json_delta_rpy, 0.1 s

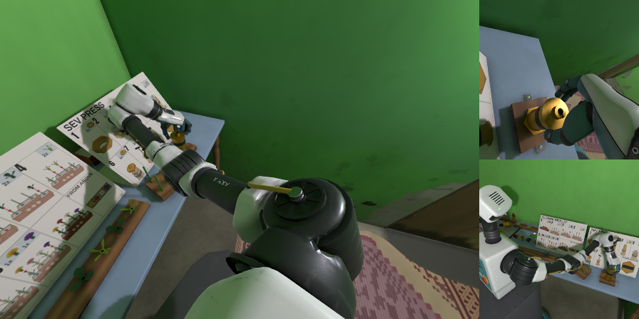R 584 -393 125, 0 0 -100, -40 -92 0, 60, tips 14 7 124, 24 82 125, 6 82 125, -10 42 56, -22 42 51. Base. Head -56 47. Camera 78 -53 624, 32 -57 -75, -83 -56 7

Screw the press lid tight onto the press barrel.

{"arm": {"position": {"x": 0.4, "y": -0.5, "z": 0.3}, "rotation": {"roll": -0.2, "pitch": -0.2, "yaw": 9.0}, "grip": 0.68, "thumb": {"thumb_x": 1.0, "thumb_y": 2.9, "thumb_z": 0.0}, "ring": {"ring_x": 0.0, "ring_y": 0.9, "ring_z": 3.2}}}
